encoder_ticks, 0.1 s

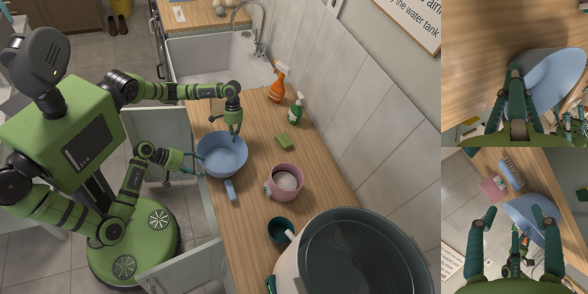R joints 40 -8 -90 106 -14 -87 -25, 371 221 1019, 74 44 -52, -43 -30 -85, 67. L joints -4 45 28 96 -113 96 -125, 402 457 963, 30 -31 -90, 84 -36 40, 7. Torso joints 840. Camera 684 -251 1969, -25 52 -82, 87 49 4
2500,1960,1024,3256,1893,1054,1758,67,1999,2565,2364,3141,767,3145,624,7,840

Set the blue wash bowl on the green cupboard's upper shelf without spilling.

2499,1960,1024,3257,1893,1054,1758,67,1997,2562,2365,3148,770,3147,629,0,840
